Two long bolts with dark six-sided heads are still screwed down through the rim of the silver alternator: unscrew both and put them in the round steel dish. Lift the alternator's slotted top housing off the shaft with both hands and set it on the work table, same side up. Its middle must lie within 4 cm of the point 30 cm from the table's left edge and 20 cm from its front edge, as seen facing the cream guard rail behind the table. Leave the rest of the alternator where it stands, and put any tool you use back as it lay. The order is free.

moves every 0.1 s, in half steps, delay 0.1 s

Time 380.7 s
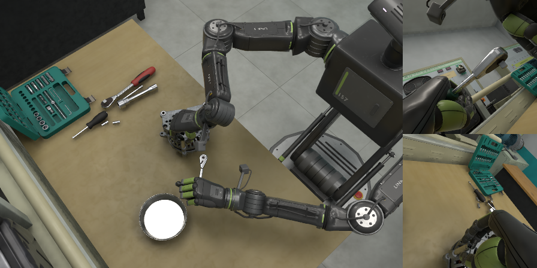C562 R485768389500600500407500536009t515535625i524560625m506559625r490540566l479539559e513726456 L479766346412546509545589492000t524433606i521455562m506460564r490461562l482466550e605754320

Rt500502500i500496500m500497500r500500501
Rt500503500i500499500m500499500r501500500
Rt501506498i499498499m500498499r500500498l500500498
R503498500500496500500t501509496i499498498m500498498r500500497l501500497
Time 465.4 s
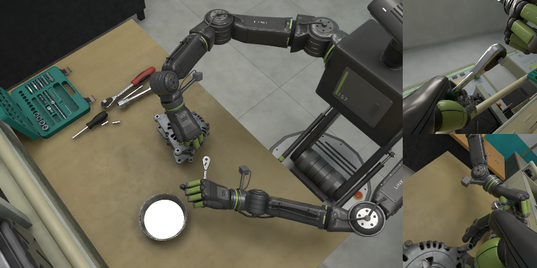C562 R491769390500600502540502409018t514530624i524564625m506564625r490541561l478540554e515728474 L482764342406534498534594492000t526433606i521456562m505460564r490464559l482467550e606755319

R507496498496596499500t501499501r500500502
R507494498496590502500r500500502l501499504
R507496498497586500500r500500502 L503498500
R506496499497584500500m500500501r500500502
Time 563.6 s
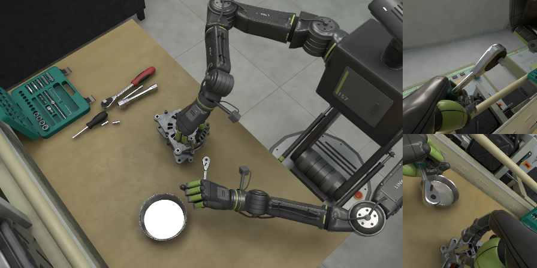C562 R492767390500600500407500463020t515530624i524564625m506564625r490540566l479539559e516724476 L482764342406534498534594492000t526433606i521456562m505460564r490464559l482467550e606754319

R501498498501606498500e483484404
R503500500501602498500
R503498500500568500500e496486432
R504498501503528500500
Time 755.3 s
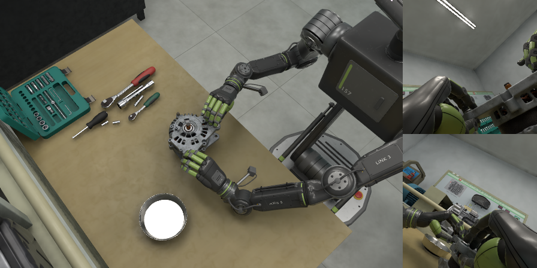C562 R511776407456548424478412457017t515529624i521563625m504560626r488558621l472590609e599791490 L487777377422525557522597487010t516467623i522443625m505442624r488446621l472444609e595757346

Rt501511497i500494498m501493497r500499500
R501498498502500501500t501512497
R503496497506500505500 L503494500500500500500
R504494498508500509500t501514496i499493498m500492497r500498499 L503492500502500501500
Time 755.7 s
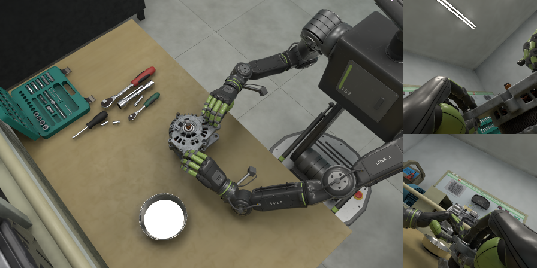C562 R511776407456548424479412457017t516529624i521562625m504560626r488557621l472590609e598791490 L487777377422525557522597487010t516467623i522443625m505442624r488446621l472444609e595757346

R504492498510500510500t501516495i499492498m500491497 L503492500
R504492498510500510500t501518495i499491498l500499500 L503492500500500503500
R503492500510498510500t501519494 L503492500502500504500
R503492500510498510500t500521493i500490497 L503494500
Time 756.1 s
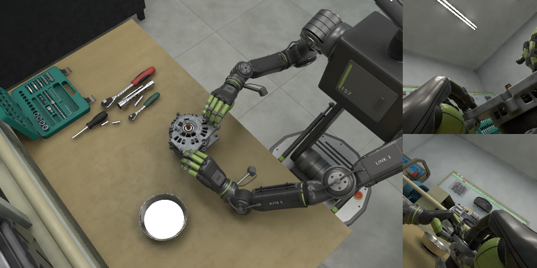C562 R511775407452549427485414451016t517529624i520562625m504558626r488556620l472589609e597791491 L487776377422523558520597488010t516467623i522443625m505441624r488446621l472444609e595758347

R503490500510500510500t500522492l500498500 L503494500502500501500
R504490498510500510500t499523492i500489497 L503492500503502503500
R504492498510500510500t498524491i500488496 L503492500
R504492498510500510500t497525491i500487496r500499500l500498500 L503492500500500503500
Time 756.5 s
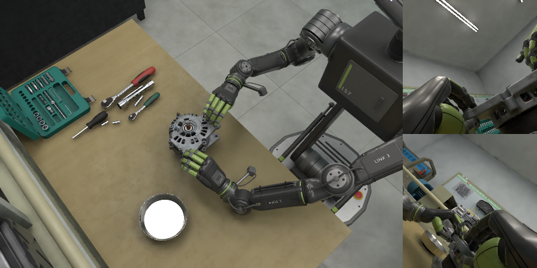C562 R511774407449550430492416446015t519529624i520563625m504556625r488555620l472587609e596790493 L487775377422521559519598490009t516466623i522443625m505441625r488446621l472444609e594757350

R504490498510500510500t497526490m501494497 L503492500502500504500
R504492498508500509500t496527489i500486495 L503492500
Rt496529488r500499500l500498500 Lt504469485i497519492m500510495
Rt495530488i501485495
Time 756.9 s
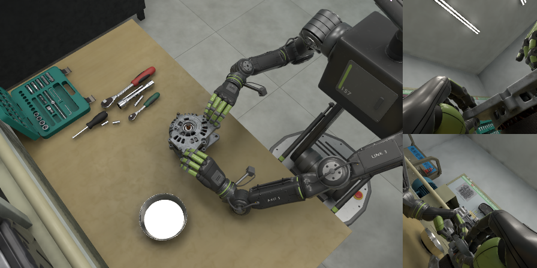C562 R511773407445550433497418442015t520529624i520562625m504555625r488555620l472585609e595790494 L487774377421519559517598491009t516466623i522443625m505441625r488446621l472444609e593757353

Rt495531487r500499500
Rt495532486i500484494r500498500l500498500
L504494495
Rt495533485i500482493m500493497r500498499l501498500
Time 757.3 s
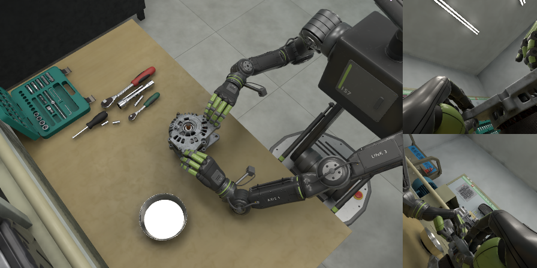C562 R511772407445549433497418442014t520530624i520563625m504556624r488553620l472582609e595790493 L487774378422520559517598491010t514466623i517442625m504441625r488446621l472444609e593757353

R503496500 L504494495
R503494500t495534484i500481493r500498499l500498500 L503490497e503496490
R503492500 L503488497e501494496
R503494500 Le502492501
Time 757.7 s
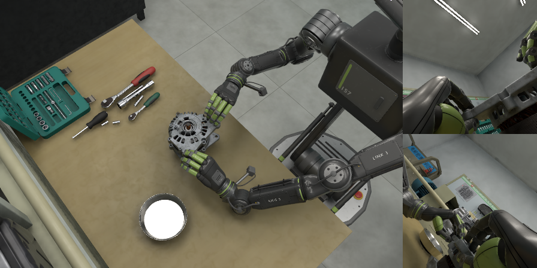C562 R511772407445549433497418442014t519530624i520563625m504556625r488551619l472580609e595789494 L487774377422519559517598491009t514466623i517442625m504441625r488446621l472444609e593757351

Rt495534484i501480492m501492496l500498500 L503492500e500496503
Le500498503
R503496500
Rt494534484i499481493l500498500
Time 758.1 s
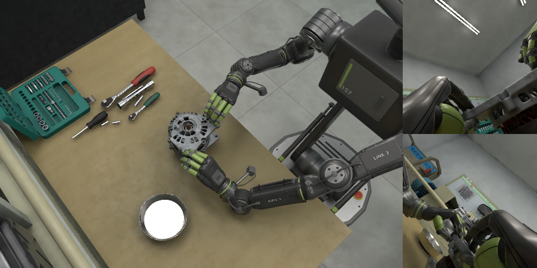C562 R511771407445549433497418442015t519530624i521563625m504556625r488550619l472578609e595789493 L487773377421520559517598491010t514466623i517443625m504441625r488446621l472444609e593756351

R504496501503498500500
R504498501
Rt493534484l500498500
hold
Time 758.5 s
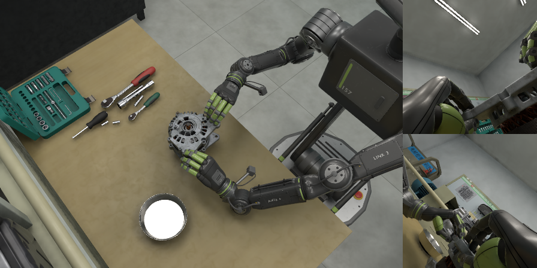C562 R511771407445549432497418442015t518530624i520563625m504556625r488550619l472576609e595788494 L487773377422519559517598491010t514466623i517443625m504441625r488446621l472444609e593756351

hold
Rl501498500
hold
R503496500 L503494500e500496500
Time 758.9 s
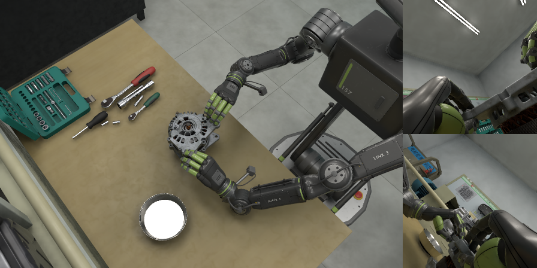C562 R511771407445550433497418442000t511542620i520557623m505552623r488550619l473574609e595788494 L487773377421519558517598491010t512466623i517443625m504441625r488446621l472444609e593756351

R501494498t507520491i500486495m500492498r500500501l500498500 L503494505e502494501
R501502498500500500500t507508497i500493498m500491497r500501501l500499500 L503498497e499502502
Rt506503500i500497500m500492498 Le500504503
Rt505499501i500499500m500495498l500499500
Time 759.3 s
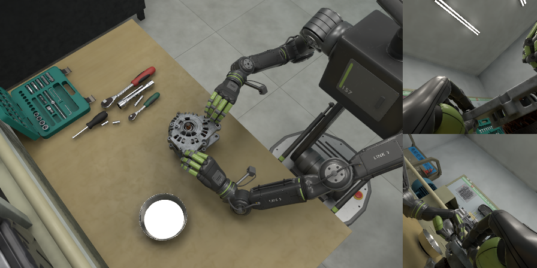C562 R511771408445549432497418443000t512548618i521552623m504554625r488551620l473572609e595788494 L487773376421519559517598491010t513467623i517443625m505441625r488446621l472444609e593756351

Rt504494503i500502501m500497499r500501501 L500498500
Rt503489504i500505501m500499499r500502501
Ri500504501 L500498500500498500500
Rt503493503i500499500m501496499
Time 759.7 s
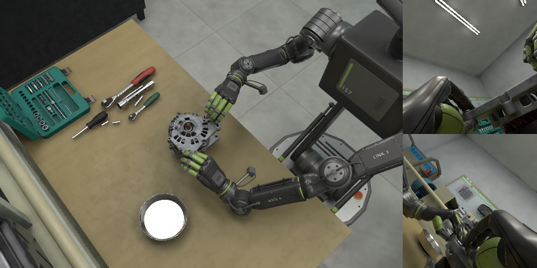C562 R511770408445549432498418442000t513545619i521556624m504554625r488553621l473572609e595788494 L487773377421519559517598491010t513467623i517443625m505441625r488446621l472444609e593756352

Rt503495503m501495499
Rt503496502 Lt508468486i503520491m500511495
Rt503497502i500497500
Rt503499501i500496499m500495498r500499500 L502498501i502519492
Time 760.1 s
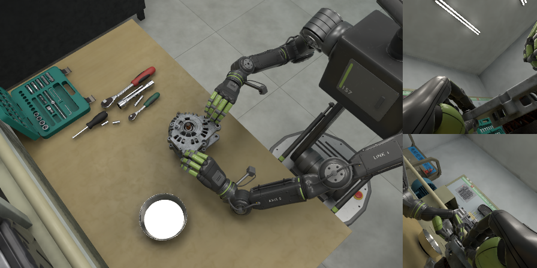C562 R511770408445549432498418442000t513545620i521555624m504552626r488553621l473572609e595788494 L487773376421519558517598491010t514467623i521444625m504442625r488446621l472444609e593756352

Rt503500501 Lt506468485i499515493m500510495
Rt503501500i500495498m500495498 Lt506467484i497513494
R504502501497500497500t503503499r500499500l500499500
R511500506492496494500t503504499i499494498m500494497
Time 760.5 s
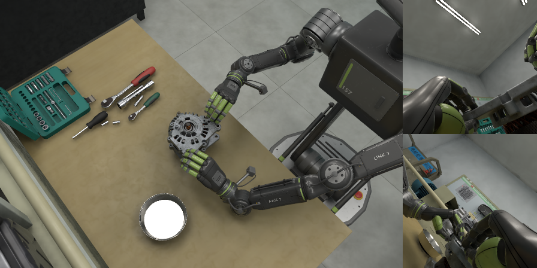C562 R512770408445549432497418443000t513546620i521553624m504552626r488552621l473571609e595788494 L487773376421519558517598491010t513467623i523443625m503441625r488446621l472444609e593756352

R518500512485494490500t503503499i499495498 L503498500t508468485i497515493m501510495
R525502520480492486500t502498501i499497499m500495498
R525502520480492486500t502496502i500499500m501497499
R514498511t501492504i500501501m500501500l500498500 Li500518493
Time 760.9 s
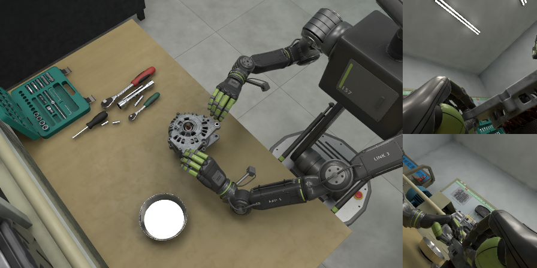C562 R516771411453544423493412454000t514543621i521553624m504549625r488551621l472571609e602789491 L487773377421519558517598491010t514466623i520443625m504441625r488446621l472444609e594756351

R506498502496498499500t501496503i500498501m500501500l500495500
Rt500499502i500497501l500495500
Rt500504500l500495500 Li497516493
Rt500504500l500495500
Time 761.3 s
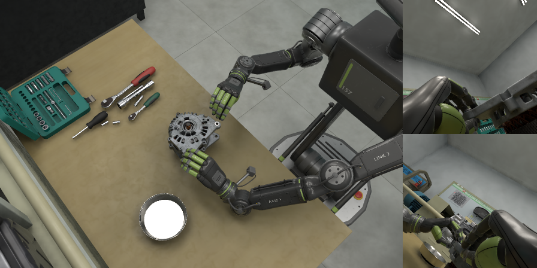C562 R516771412454543422492411455000t515540624i521552626m504550625r488551621l472565609e603790490 L487773376421519558517598491009t516466623i523443625m504442624r488446621l472444609e594756351

R500498500498498499500t500502500m500501500r500501501l500495500
R497504497494496495500t500494501i501507501m500509501r499509501l500503500
R494508498488496493500t500483500i500517500m500515500r500514501l500511500
R494508498486496491500t500479499i500523499m500519500r500518500l499515500e494506488
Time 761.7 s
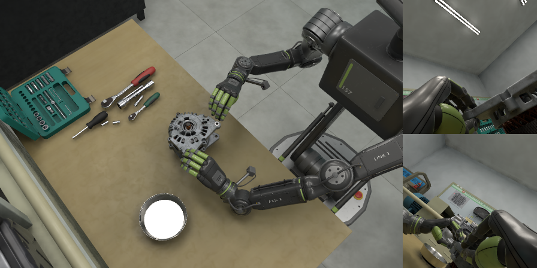C562 R516772411457541419490409459008t515534625i521558627m504558626r487559622l472567609e602791488 L487773376421519558517598491009t516466623i522443625m504441624r488446621l472444609e594756351

R494508498488494493500t500484499r501511499l500511500e490502497
R494510498488494493500m500511500r500510499e488502498
R494508498488496493500r500507500l501502500e491504495
hold
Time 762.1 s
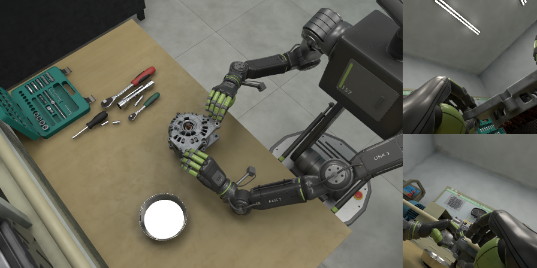C562 R514774411463535414486406468041t515519624i521575625m504574625r488574622l472577609e600791487 L487773376421519558517598491009t516466623i522443625m504441624r488446621l472444609e594756351

hold
hold
hold
R495496491
R488492480
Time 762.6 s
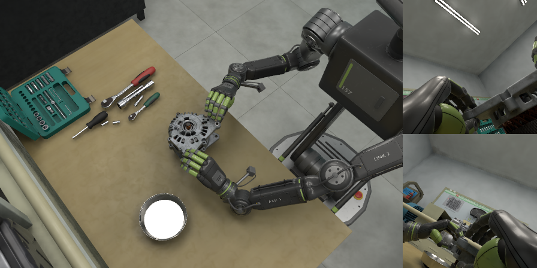C562 R514774411463535414486406468042t515518624i521575625m504576625r488576622l472578609e600792487 L487773376421519558517598491009t516466623i522443625m504441624r488446621l472444609e594756351

R486492476
R491496477
R494498482
R499498486
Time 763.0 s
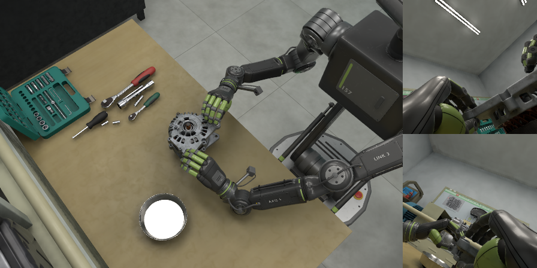C562 R510773406463535414486406468042t515518624i521575625m504576625r488576622l472578609e595793485 L487773376421519558517598491009t516466623i522443625m504441624r488446621l472444609e594756351

Li498517492
R501496498
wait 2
Rt500506500i500495500m500495500r500495500l500496500
hold
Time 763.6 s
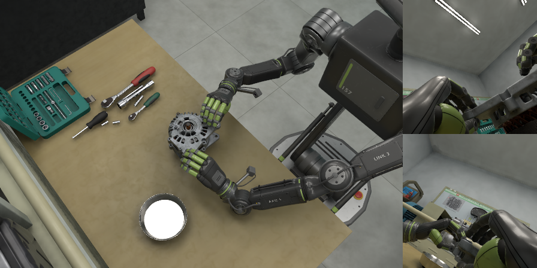C562 R510773405463535414486406468042t515518624i521575625m504575625r488576622l472578609e595793484 L487773376421519558517598491009t516466623i522443625m504442624r488446621l472444609e594756351

Ri500495500m500495500r500494500l500496500
Rt500504500i500495500m500495500r500494500l500496500
Rt500503500i500495500m500495500r500494500l500495500
Rt500503500i500495500m500495500r500494500l500495500
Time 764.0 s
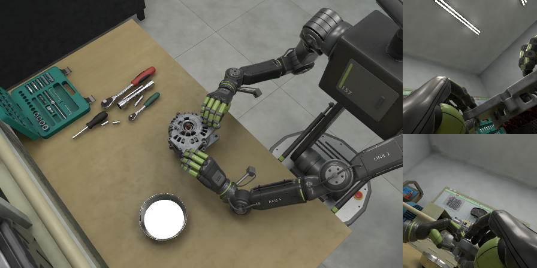C562 R510773405463535414486406468028t515525624i521568625m504568625r488568622l472572609e595793484 L487773376421519558517598491009t516466623i522443625m504442624r488446621l472444609e594756351

Rt500504500i500495500m500495500r500494500l500495500
Rt500504500i500495500m500495500r500494500l500494500
Rt500504500i500495500m500494500r500494500l500494500
R503498500t500504500i500499500m500500499r500497500l500494500
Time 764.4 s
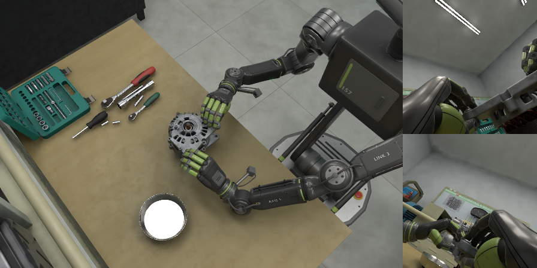C562 R510773405463535414486406468018t515529624i521563626m504563626r488561622l472565610e595793484 L487773376421519558517598491009t516467623i522443625m504442624r488446621l472444609e594756351

Rt500504500m500501499r500500499l501494500
Rt500504500l501494500
Rt500505500l500494500
Rt501506498i500494498m500498499r500499499l500501500
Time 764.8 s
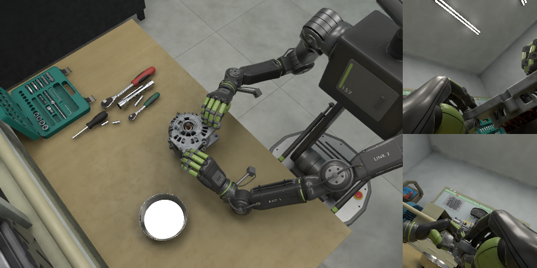C562 R510773405463535414486406468015t515533625i521563626m504564625r488561622l473557610e595793484 L487773376421519558517598491009t516467623i522443625m504442624r488446621l472444609e594756351

Rt502519493i499487496m501494498r500497499
Rt504531485i499480493m501490497r500495498
Rt504533483i499479491m501490496
Rt504533483i499479491m500490496l500498499
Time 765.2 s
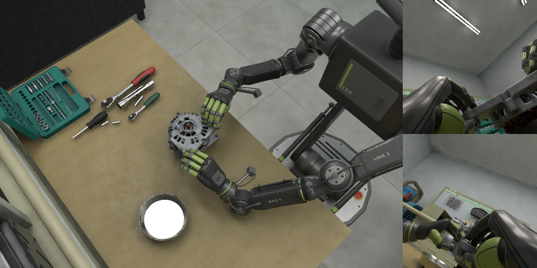C562 R510773404463534414486406468011t515536624i521562625m504562625r487560621l473559610e595793484 L487773376421519558517598491009t516467623i522443625m504442624r488446621l472444609e594756351

hold
Rr501496499
Rl500499500
hold
hold
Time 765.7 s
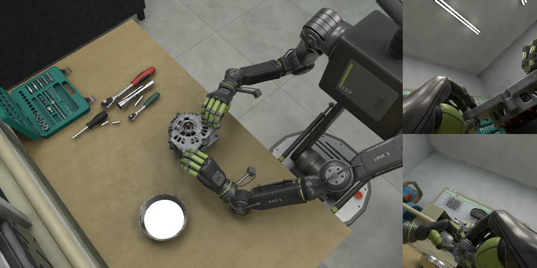C562 R510773404463534414487406469011t515536624i520562625m504562625r488560621l473557609e595793484 L487773376421519558517598491009t516467623i522443625m504442624r488446621l472444609e594757351

R503496500506500505500 L502494501
R503492500511500512500 L502490501
R503490500514500514500 L504488501
R504490498514500511500
R504492498509500508500 L504492501
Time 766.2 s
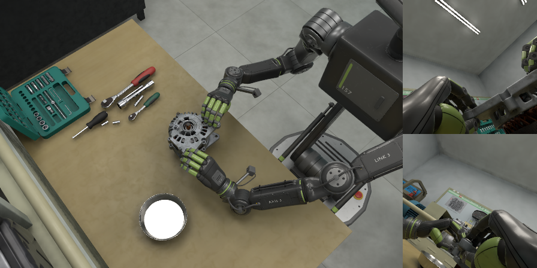C562 R510772405460536416494407463011t517536624i519563625m504562625r488558620l473556609e593792486 L487772377421519558517598491009t516467623i522443625m504442624r488446621l472444609e595757348

Rt502533483i500477491m501490496r500499500l500501500
hold
R503498500t501532484m501491496r500498500
R503498500 L504494501
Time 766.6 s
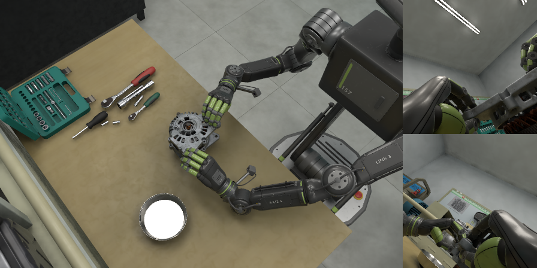C562 R510771405459537417497408461010t517536624i516562625m503561625r488557620l473557609e593792486 L487772377421519558517598491009t516466623i522443625m504442624r488446621l472444609e595757347

R503490500e493484512 L503486500e498488499
R501474498t500532484i504476491r500498499l500499500e493470512 L503470500e497472500
R501458498e494458511 L503454500e500460497
R503448500e493452512 L506444499e504456485
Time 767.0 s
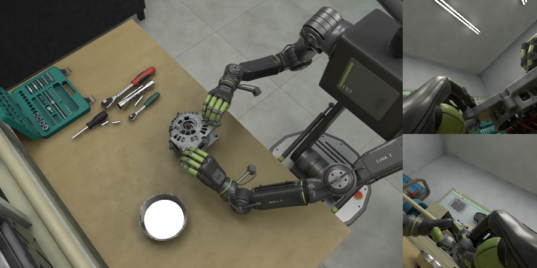C562 R510768405459537417497408461011t518536624i521562625m504561624r488555620l473557609e593787487 L487768377421519558517598491009t516466623i522443625m504442624r488446621l472444609e595752346

R506446499t498533483i497478491e493452512 L506440499e505454481
R504450498e492454509 L503446500e502456491
R503460500e495456506 L503454500e499458502
R503462500e495456506 L503458500e499458504
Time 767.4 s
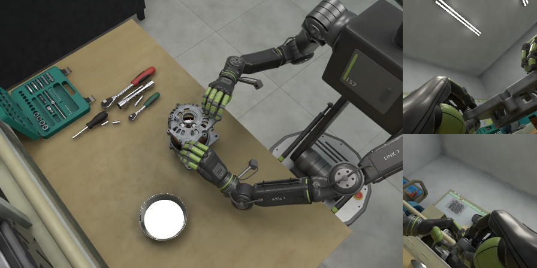C562 R510757404459537417496408461011t518536624i523562626m504561624r488555620l473556609e592778487 L487757376421519558517598491009t516467623i522443625m504442624r488446621l472444609e596742344

R503460500e494456508 L504456501e497458503
R503464500t497533483l500501500e496456505 L504460501e497460510
R503478500e499466502 L504474501e494468521
Le493486518
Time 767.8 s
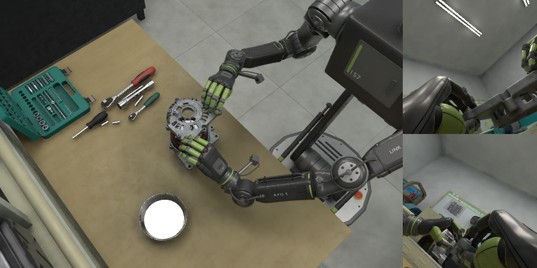C562 R510749405459537417496408461011t518536624i523562626m504561624r488556620l473557609e593770486 L487750376421519558517598491009t516467623i522443625m504442624r488446621l472444609e595734346

hold
hold
hold
Rt496533483l500499500
